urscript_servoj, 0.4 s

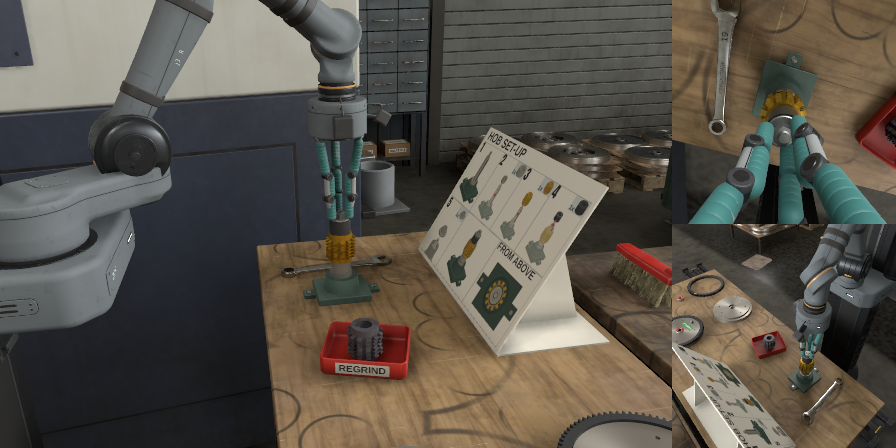R joints -40 22 22 107 -17 60 122, 508 203 168, 0 0 -100, 86 -50 0, 20. Torso joints 790. Base. Camera 352 -817 538, 13 92 -36, 99 -15 -2
servoj([-0.6976, 0.3923, 0.3790, 1.8632, -0.2885, 1.0529, 2.1254])
rq_move(216)
set_torso([0.790])
set_base([0.000, 0.000, 0.0000])

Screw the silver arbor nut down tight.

servoj([-0.6974, 0.3957, 0.3750, 1.8627, -0.2840, 1.0558, 2.1404])
rq_move(240)
set_base([0.000, 0.000, 0.0001])
